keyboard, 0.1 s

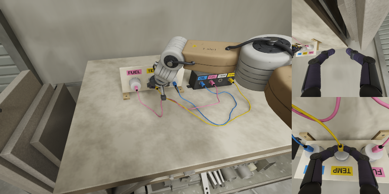R 56 408 559, -6 77 64, -100 0 -9, 9, tips 0 -12 145, 0 14 146. L -440 280 272, 12 65 75, -99 1 15, 29, tips 0 23 146, 0 -22 147. Base. Head -11 40. Camera 489, 0 65 76, 100 0 0

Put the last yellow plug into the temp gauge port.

R> a1 w1 x9 thumb 0 3 -2 index 0 -4 -3
